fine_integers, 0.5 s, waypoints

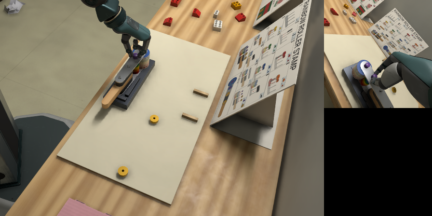R 446 -86 109, 0 0 -100, 97 -26 0, 3, tips 15 32 124, 16 57 125, 7 44 63. Base. Camera 289 -805 763, 22 59 -78, 97 -24 10
44623,-8632,10913,-24878,-19119,18,330,1513,3241,12374,1613,5698,12503,686,4443,6332,0,0,0

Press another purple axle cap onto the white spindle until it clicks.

44625,-8645,10222,-24893,-19111,35,0,2018,6094,11173,2156,3048,11202,686,4537,6237,78,0,2
